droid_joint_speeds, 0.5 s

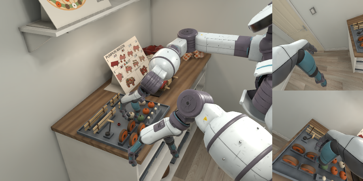R joints 113 8 -96 101 50 -86 95, 673 220 113, 0 0 -100, 100 2 0, 24, tips 21 36 153, 33 80 155, 9 80 154. L joints 127 118 -82 144 69 -85 58, 379 538 269, 1 0 -100, -83 -56 -1, 119, tips 21 14 152, 30 -130 154, 6 -130 154. Torso joints 460. Base. Camera 119 1052 897, 44 -72 -53, -87 -49 -6

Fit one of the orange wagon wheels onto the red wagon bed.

[-0.05, -0.01, -0.07, -0.03, -0.08, 0.05, 0.02, 0.87, 0.001, 0.010, 0.000, -0.001, -0.011, 0.000, 0.000, -0.010, 0.000, 0.00, 0.00, 0.00, 0.00, 0.00, 0.00, 0.00, 0.00, 0.000, 0.000, 0.000, 0.000, 0.000, 0.000, 0.000, 0.000, 0.000, 0.000, 0.000, 0.000, 0.000]
